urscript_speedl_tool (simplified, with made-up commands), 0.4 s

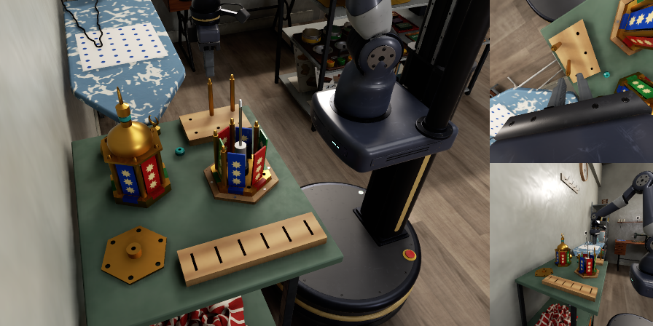R -86 514 891, 0 100 0, 18 0 -98, 24. Base. Camera 683, 0 68 73, 100 0 0

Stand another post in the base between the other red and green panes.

speedl(in_tool([-0.002, -0.016, 0.025, -0.01, 0.00, 0.02]), a=5)
rq_move(200)
set_base([0.000, 0.000, 0.000])
